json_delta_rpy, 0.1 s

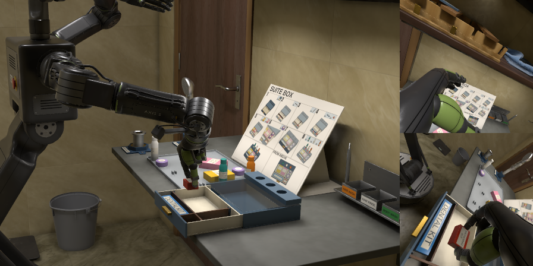R 279 -582 111, 15 -4 -99, 14 99 -1, 22, tips 15 21 124, 15 70 125, 7 45 63, -10 42 56, -22 41 51. L 369 -123 549, 29 -87 -39, -95 -31 -2, 96, tips 15 12 123, 21 -106 124, 4 -106 125, -13 -107 122, -28 -104 102. Camera -328 -1829 598, 44 86 -25, 89 -45 2

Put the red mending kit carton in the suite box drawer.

{"right": {"position": {"x": -9.4, "y": -18.9, "z": -5.5}, "rotation": {"roll": -0.3, "pitch": -0.3, "yaw": 0.9}, "grip": 0.07}}
